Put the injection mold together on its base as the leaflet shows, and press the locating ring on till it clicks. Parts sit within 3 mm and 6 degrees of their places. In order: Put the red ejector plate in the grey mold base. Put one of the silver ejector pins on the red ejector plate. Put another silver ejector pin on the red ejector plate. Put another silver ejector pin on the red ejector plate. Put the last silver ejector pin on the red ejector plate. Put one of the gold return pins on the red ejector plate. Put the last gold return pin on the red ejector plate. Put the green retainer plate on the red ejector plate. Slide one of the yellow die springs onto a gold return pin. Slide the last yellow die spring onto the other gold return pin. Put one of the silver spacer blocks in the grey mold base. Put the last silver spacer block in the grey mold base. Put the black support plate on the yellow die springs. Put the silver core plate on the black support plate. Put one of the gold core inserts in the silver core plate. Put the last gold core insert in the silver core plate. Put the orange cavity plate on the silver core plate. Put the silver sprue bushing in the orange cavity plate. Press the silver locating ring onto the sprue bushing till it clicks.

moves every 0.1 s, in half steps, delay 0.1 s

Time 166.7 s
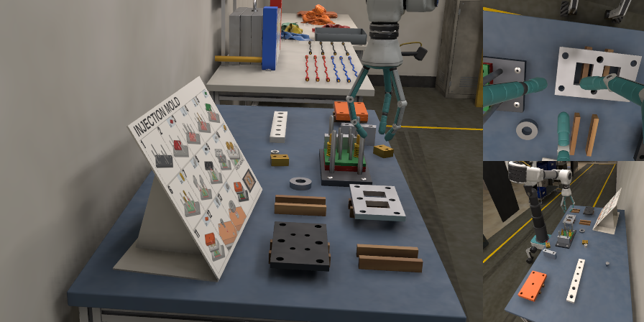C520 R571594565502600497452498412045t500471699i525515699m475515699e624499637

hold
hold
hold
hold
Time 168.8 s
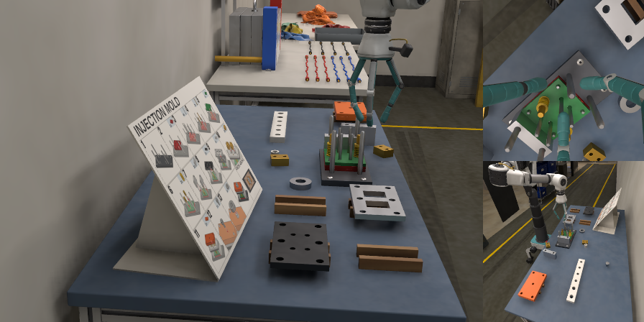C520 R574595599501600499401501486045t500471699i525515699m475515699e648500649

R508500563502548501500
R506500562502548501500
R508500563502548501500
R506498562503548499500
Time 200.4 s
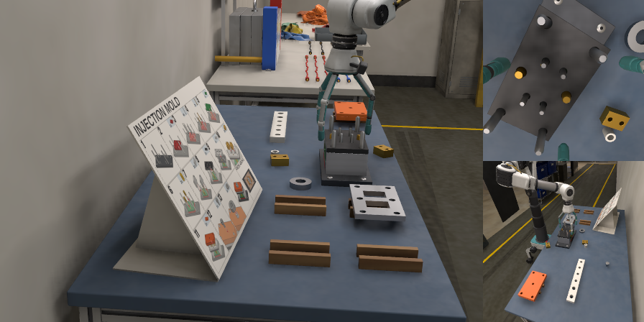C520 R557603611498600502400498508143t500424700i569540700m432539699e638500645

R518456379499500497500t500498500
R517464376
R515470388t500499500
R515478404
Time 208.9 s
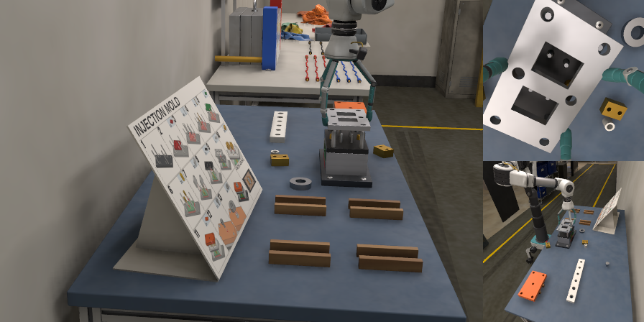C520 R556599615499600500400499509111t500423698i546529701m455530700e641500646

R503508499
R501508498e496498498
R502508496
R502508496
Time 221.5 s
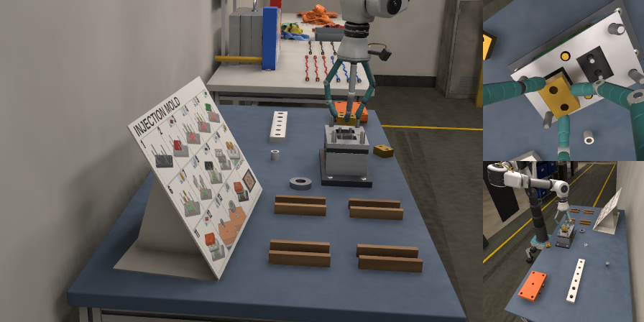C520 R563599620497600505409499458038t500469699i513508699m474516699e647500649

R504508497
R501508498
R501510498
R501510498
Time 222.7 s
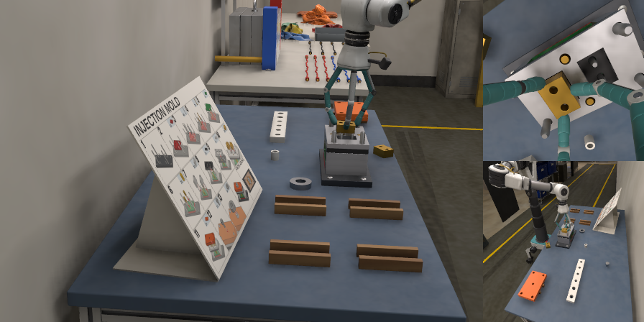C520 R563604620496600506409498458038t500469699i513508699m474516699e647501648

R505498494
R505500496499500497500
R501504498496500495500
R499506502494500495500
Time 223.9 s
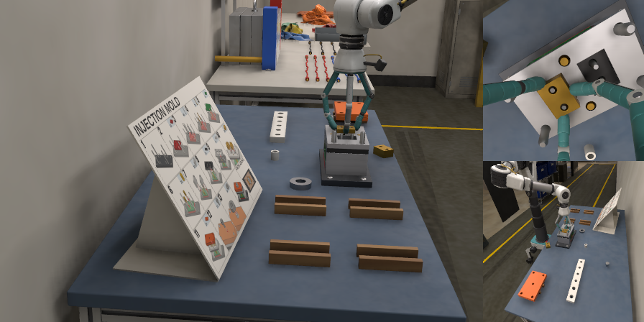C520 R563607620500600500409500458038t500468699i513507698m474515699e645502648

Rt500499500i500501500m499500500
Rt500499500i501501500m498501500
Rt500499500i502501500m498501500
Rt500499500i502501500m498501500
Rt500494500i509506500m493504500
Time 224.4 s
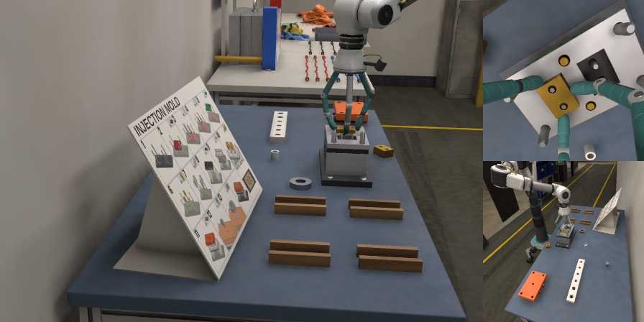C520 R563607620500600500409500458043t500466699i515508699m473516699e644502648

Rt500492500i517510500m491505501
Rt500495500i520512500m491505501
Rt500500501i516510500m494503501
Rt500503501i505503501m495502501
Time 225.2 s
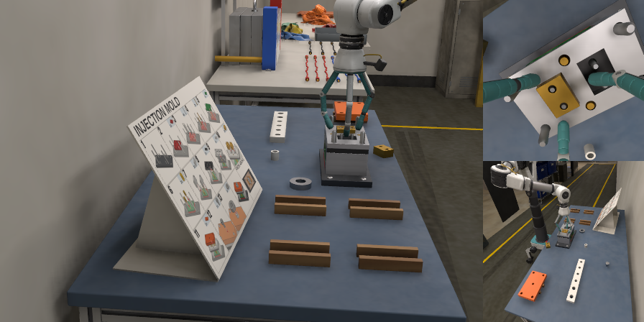C520 R563607620500600500409500458068t500462700i535521700m463521699e645502648

Rt500530492i463479488m537479489
Rt500534489i460477485m540477485
Rt500525494i482489494m527481491
R500490496t500516497i496497500m515486496
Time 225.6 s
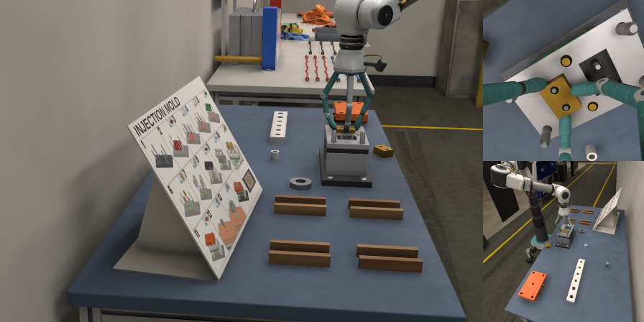C520 R563607620500600500409500459037t500471697i514508695m475518697e645502648

R500472496t500507500i506504503m504491500
R501452498500498500500t500500501i513508504m497498501
R507438504500492500500
R517438511500484500500i508504502
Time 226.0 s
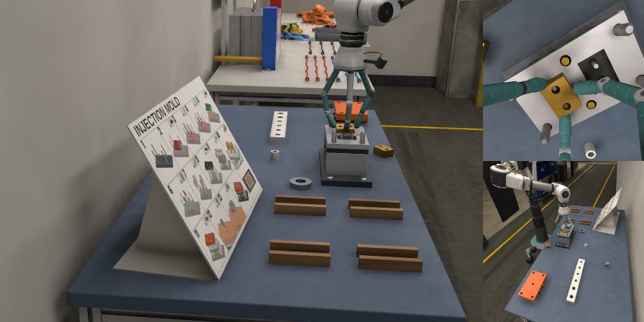C520 R563603620500600500409500458047t500470699i523514699m472517699e646500648

R526454516500478500500t500497501m501500501
R528470519500474500500t500492500i506503500m496503500
R528484519500474500500t500492500m496503500
R520492513500482500500m496502500
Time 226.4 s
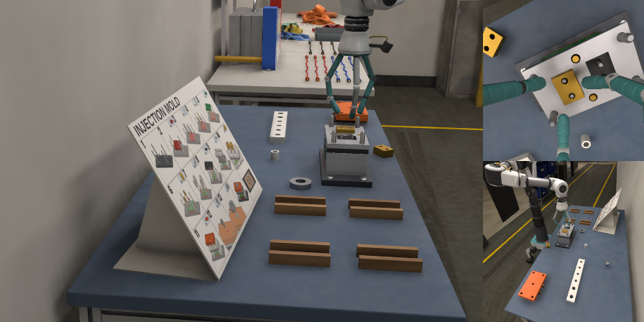C520 R567596623500600500415500447056t500465699i530517700m470517699e652499650

hold
hold
hold
R509498505500492500500
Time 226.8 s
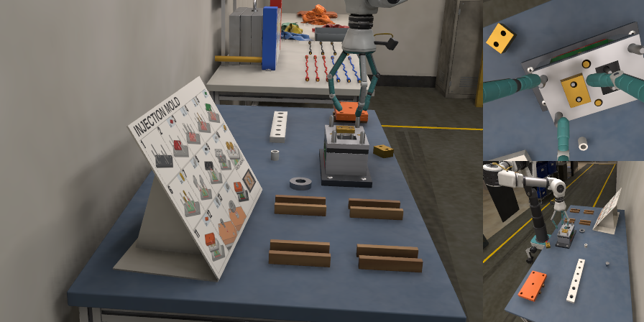C520 R568595625500600500418500442062t500463699i532519699m468518699e654499651

R517498511500484500500
R530500520500474500500
R536502525500466500500
R543504531500460500500
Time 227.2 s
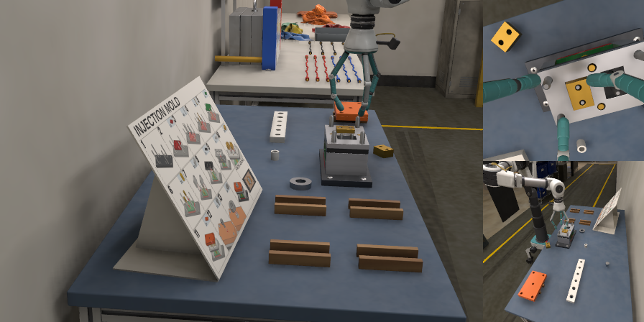C520 R571596627500600500425500434062t500463699i532519699m468518699e658499652

R545504535500456500500
R546506537500456500500
R545508535500454500500
R545520535500454500500
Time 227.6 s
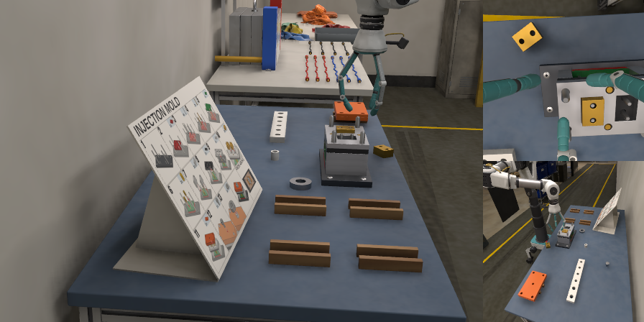C520 R578597633500600500443500418062t500463699i532519699m468518699e666500653

R545532535502456501500
R547550535502456501500
R545564535502456501500
R543574534500458500500
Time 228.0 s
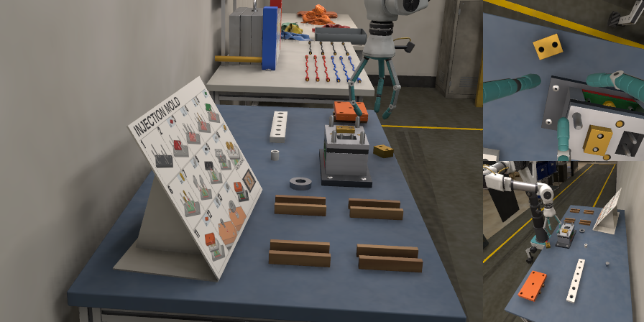C520 R586603639500600500467500406062t500463699i532519699m468518699e673501653

R538574531500462500500
R533566524500468500500
R527556518502474501500
R519536512
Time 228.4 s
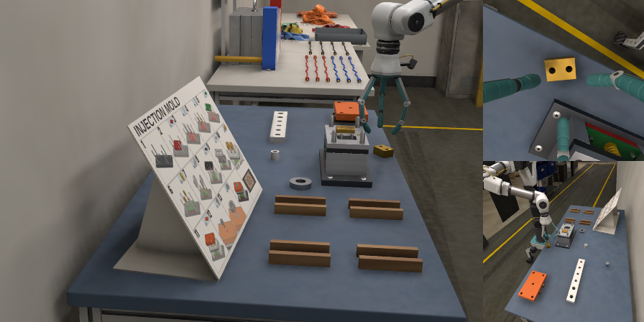C520 R592616644500600500488500401062t500463699i532519699m468518699e675503653

hold
R504502500500498500500
hold
hold
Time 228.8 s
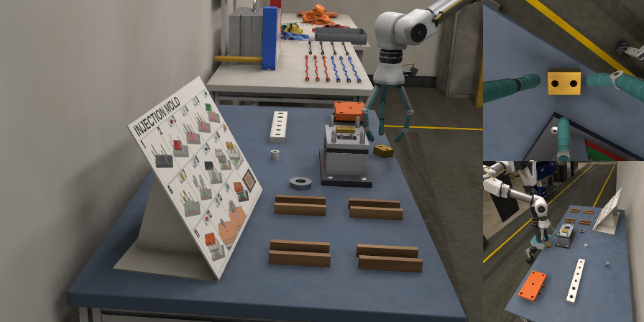C520 R594620646500600500493500400062t500463699i532519699m468518699e675503653

hold
hold
hold
R499498497
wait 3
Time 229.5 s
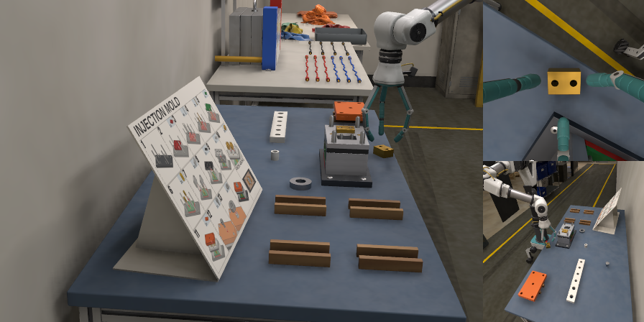C520 R593620646500600500493500400062t500463699i532519699m468518699e674503653

hold
R502510496
R503524495
R505532496
R503532495
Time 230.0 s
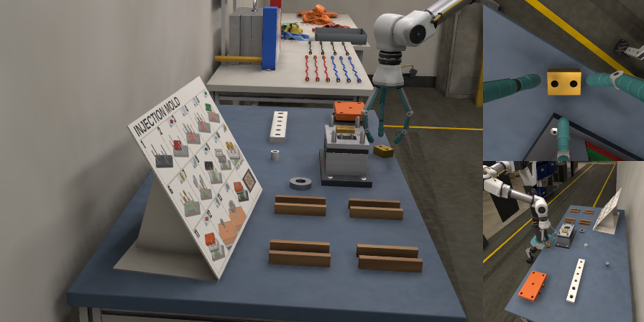C520 R593622645500600500493500400062t500463699i532519699m468518699e673504653

R504528497
R502524496
R503516499
hold
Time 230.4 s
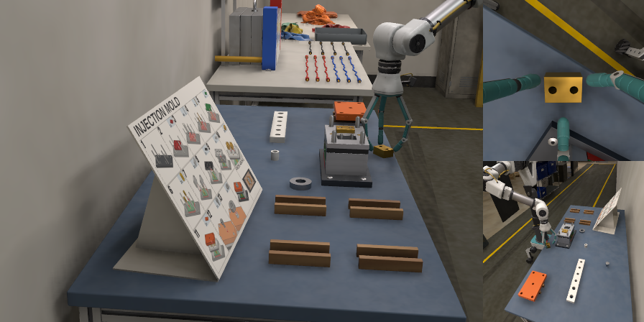C520 R594627645500600500493500400062t500463699i532519699m468518699e671505653

hold
R502498496
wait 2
Rt500505500i496498500m504498500
hold
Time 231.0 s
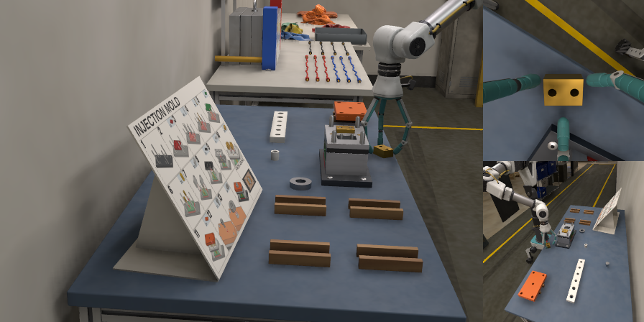C520 R594628645500600500493500400062t500463699i532519699m468518699e671505653

Rt500505500i496498500m504498500
Rt500505500i496497500m504498500
Rt500499500i496497500m504497500
Rt500499500i500499500m504497500
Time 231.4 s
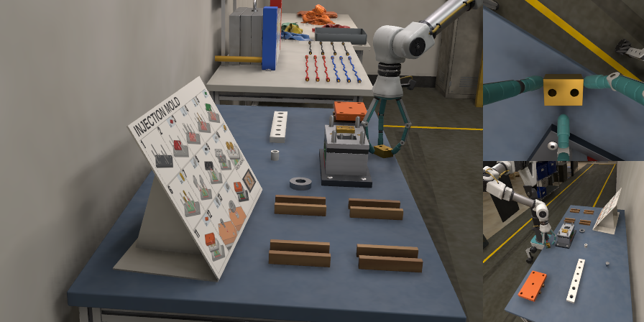C520 R594628645500600500493500400051t500468700i528517700m473516700e671505653

Rm504497500
Rm504498500
Rm504498500
Rm504498500
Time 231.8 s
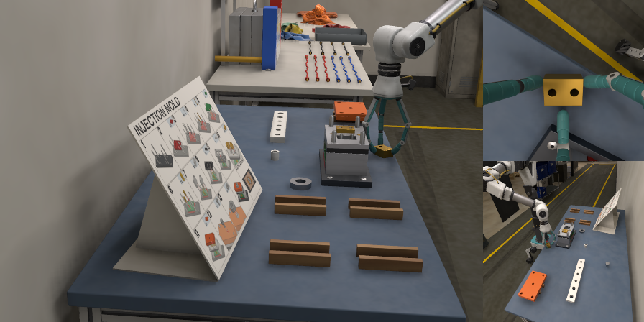C520 R594628645500600500493500400049t500466700i529516700m478512699e671505653

Rm504498500
Rm504498500
Rm504498500
Rm504498500
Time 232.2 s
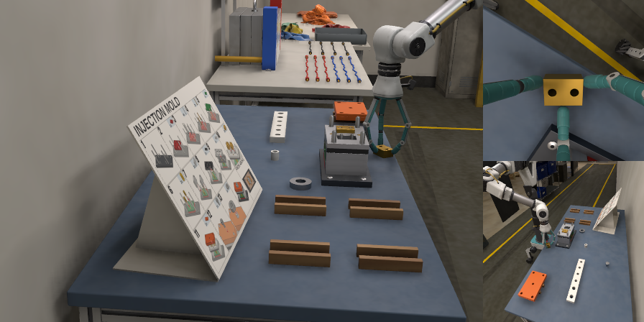C520 R594628645500600500493500400045t500466700i529516700m483510699e671505653

Rm504498500
Rm504498500
Rt500503500i496498499m504498499
Rt500509498i489494497m510494496
Rt500514497i482490495m516491493
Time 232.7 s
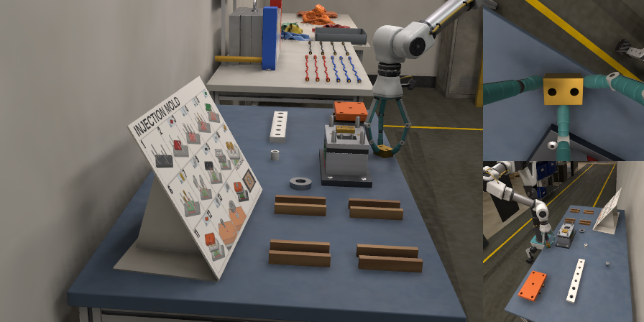C520 R593628645500600500493500400040t500468699i527516699m486508700e671505653

Rt500514497i482489495m517490493
hold
hold
R502480496m516491494
R502464496502498501500
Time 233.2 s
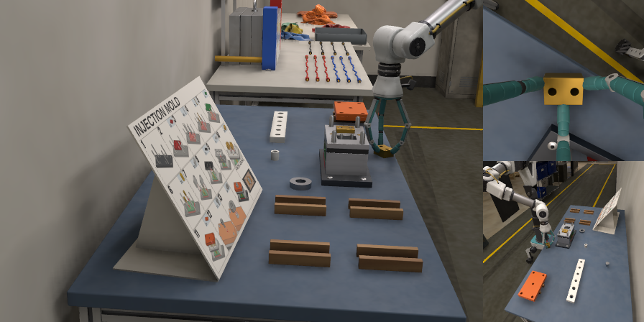C520 R594628645500600500493500400038t500469699i526516699m488507699e671505653

R497444492502496501500
R493430487500490500500
R485422477500486500500
R480418469500480500500
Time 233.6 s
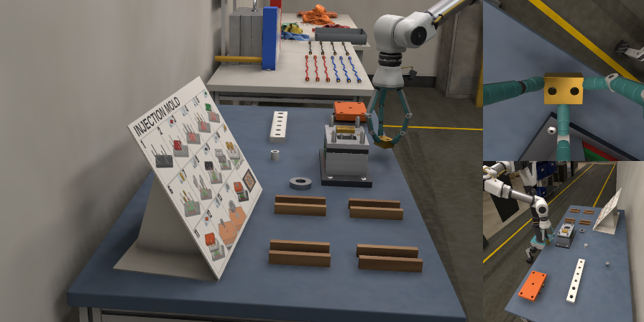C520 R592618644500600500498500400038t500469699i526516699m488507699e674503653

R472412459500472500500
R467408454500468500500i484488495m515492494
R461410449500464500500
R460418446500462500500e467486499
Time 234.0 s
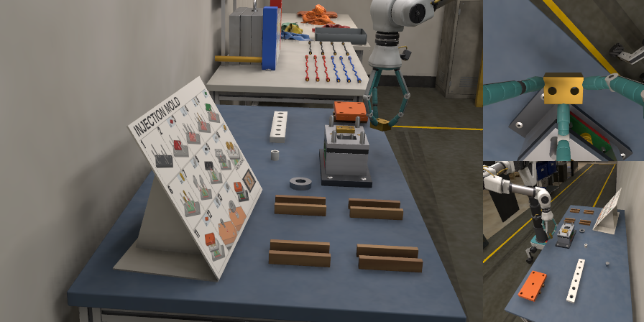C520 R587604637499600500515500401038t500469699i527516699m488507699e673502653

R459432445500460500500e457486496
R460448443501458498500e453488496
R459466440501458498500e446492495
R457480440500458500500e444494491
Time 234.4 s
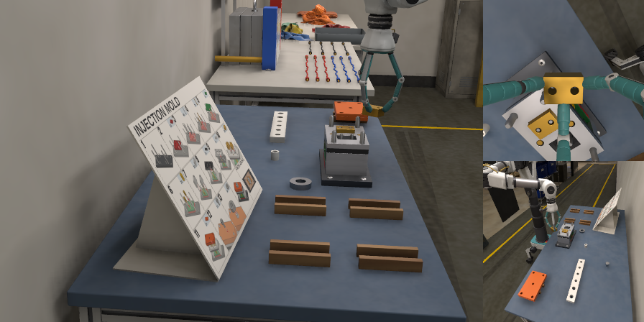C520 R579595628500600500538500407037t500469699i527515699m488507699e665500653

R455490439500456500500
R455500439500456500500
R454508436500454500500
R454512436500456500500
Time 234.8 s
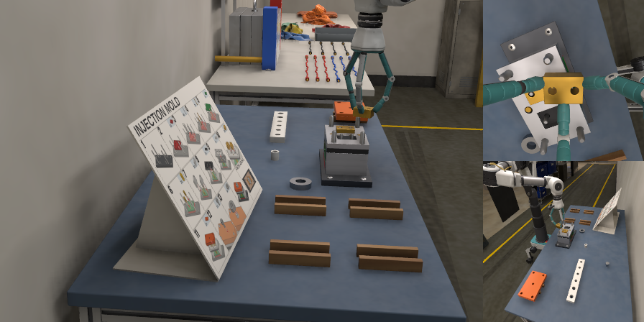C520 R571595618500600500560500420037t500469699i527515699m488507699e654499651

R455512439499456502500
R459512440499458502500t500513497i484488495m514493494
R467512451499466502500
R475510462500474500500
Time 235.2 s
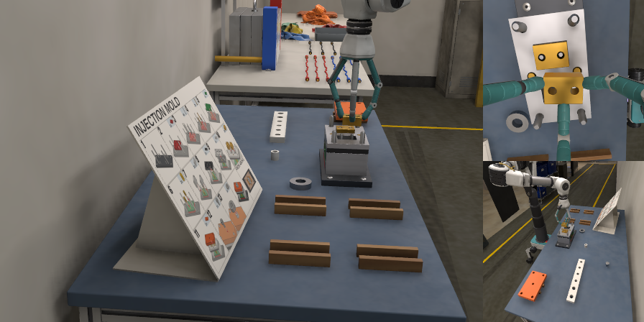C520 R563598609500600500578500437037t500469699i527515699m489507699e643500647

R485504477
hold
hold
hold
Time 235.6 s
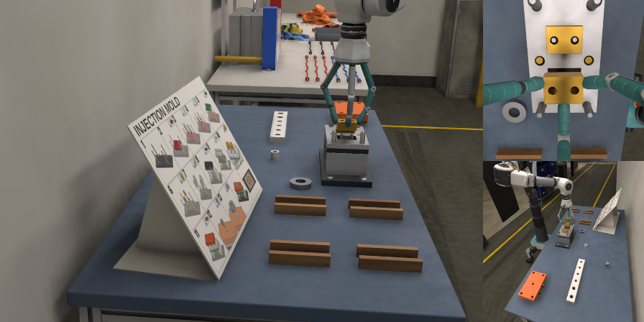C520 R561599606500600500582500442037t500469699i527515699m489507699e640500646

R504496497501500503500
R505500494508500506500
R509504491515500510500e504498502
R509506491515500510500
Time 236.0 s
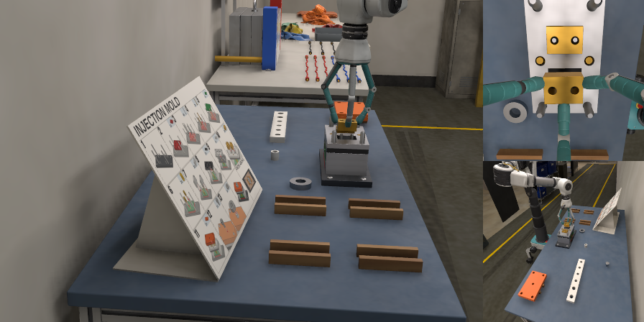C520 R562599606498600503582504442037t500469699i527515699m489507699e641500646

R506506492510500507500
R503506495i484487495m513493495
R504510497
R503510499
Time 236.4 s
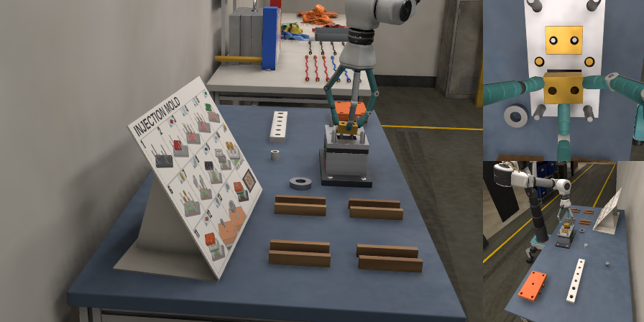C520 R562601606495600507581509443038t500469699i527515699m489507699e640501646

R503510499
R501508498
R501508498
hold
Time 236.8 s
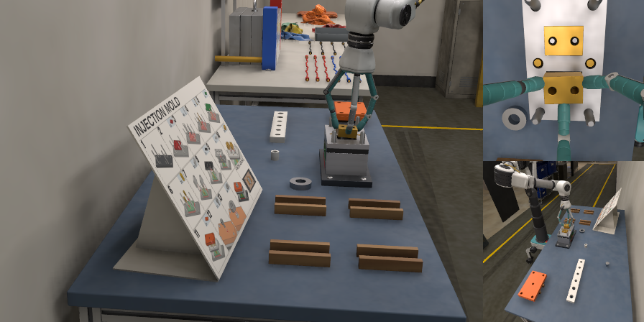C520 R562604606495600507581509443038t500469699i527515699m489507699e640501646

R503502499
R504498497
R505498496
R505498494
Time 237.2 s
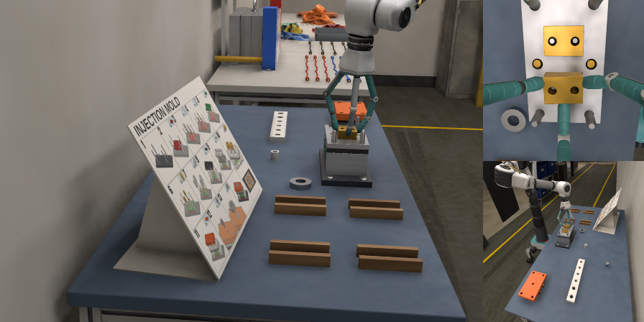C520 R562604606495600507581509443038t500469699i527515699m489507699e640502646

R505498494
R505498494i483488495m512493496
R505500496
R501502498496500498500
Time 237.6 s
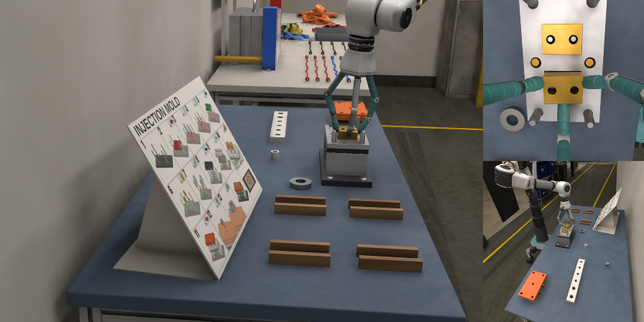C520 R562605605495600508581509443037t500469699i527515699m489507699e640502646

R500504500496500495500
R497508501492500494500
R496508503492500494500
R496506503494500495500
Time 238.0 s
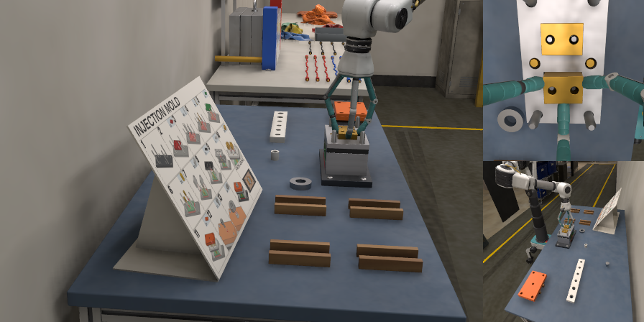C520 R562607606498600504582504442038t500469699i527515699m489507699e639502645

R500502500
hold
hold
R501500498t500507499i491494498m506496498
Rt500501500i500500501m500500501
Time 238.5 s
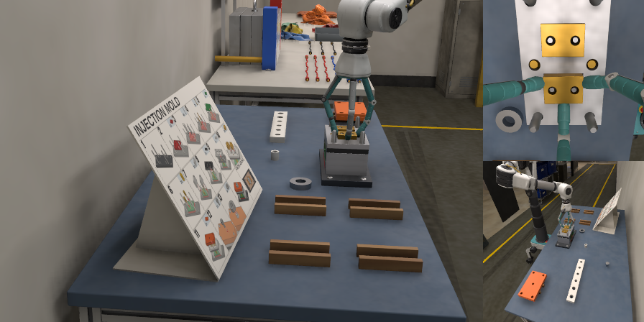C520 R562607606499600502582502442038t500469699i527515699m489507699e638502645

Rt500499500i501500500m499501500
Rt500499500i501501500m498501500
Rt500498500i502501500m497501500
Rt500497500i503501500m497502500
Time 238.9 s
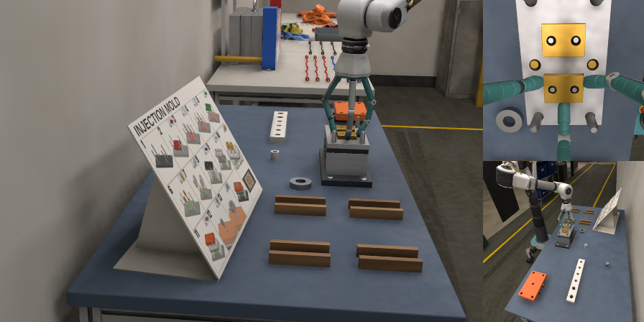C520 R562607606499600502582502442041t500467699i528516699m488508699e638502645

Rt500491500i508504500m487507500
Rt500493500i509505500m480511500
Rt500497500i509506500m475513500
R504500497t500502500i506504500m479511500
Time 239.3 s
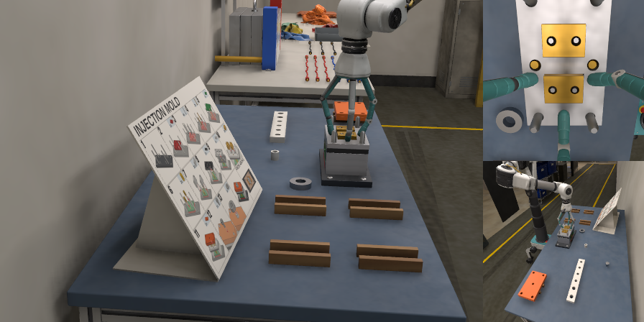C520 R562607606499600502582502442065t500459699i536521699m471517698e638502645

R504492497t500504500i504503500m485508500
R504478497i502501501m492505501
R501456498i499499501m500501501
R501438498i495497500m509495501
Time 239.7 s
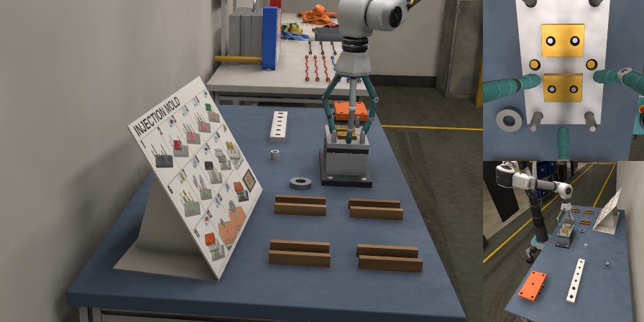C520 R562604606499600502582502442076t500463699i540523700m457525699e639502645

R503432499i493496500m510494501
R504438497i494497500m508495500
R502454496
R502474496
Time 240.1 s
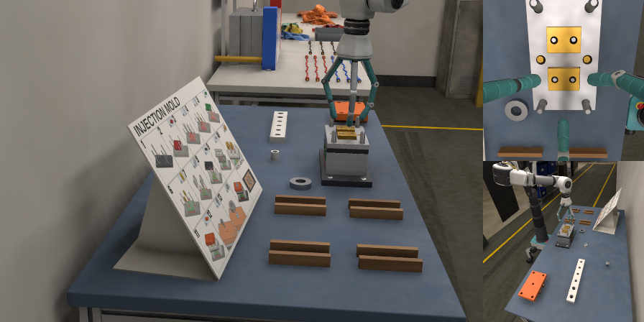C520 R562594606499600502582502442063t500463699i533519700m467519699e641499646

hold
hold
hold
hold
B500495501
